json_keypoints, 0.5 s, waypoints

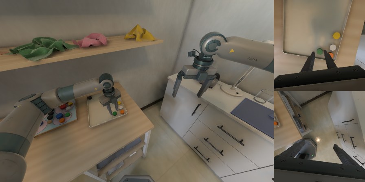R 515 -272 240, 0 0 -100, 0 -100 0, 128. L 547 172 45, 0 1 -100, 70 -71 -1, 40. Base. Camera 140 0 585, 76 1 -65, 1 -100 0
{"right": {"points": [515.5, -271.9, 360.1, 515.3, -197.8, 240.2, 515.3, -345.8, 240.1]}, "left": {"points": [547.9, 171.1, 164.6, 568.2, 150.8, 44.3, 526.5, 193.3, 44.9]}, "base": [0.0, 0.0, 0.000]}

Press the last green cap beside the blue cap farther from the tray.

{"right": {"points": [516.2, -270.8, 359.8, 516.1, -196.8, 239.8, 516.1, -344.8, 239.8]}, "left": {"points": [547.9, 173.3, 162.6, 568.2, 152.9, 42.4, 526.5, 195.3, 42.8]}, "base": [-0.2, -0.1, 0.000]}
